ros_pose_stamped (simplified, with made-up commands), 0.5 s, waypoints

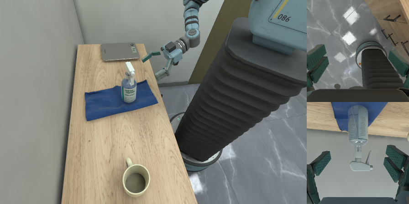R 241 -400 951, 77 -47 -43, 53 85 1, 108. L 552 212 1004, 0 0 -100, 0 -100 0, 120. Camera 716 -206 1374, -59 -18 -79, -44 89 13
right_pose: {position: {x: 0.2409, y: -0.3996, z: 0.9511}, orientation: {x: 0.234, y: 0.814, z: -0.144, w: 0.512}}
right_gripper: {position: 0.1078}
left_pose: {position: {x: 0.5518, y: 0.2120, z: 1.0044}, orientation: {x: -1.000, y: -0.001, z: 0.000, w: 0.000}}
left_gripper: {position: 0.1200}

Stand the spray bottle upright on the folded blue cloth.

finished: true
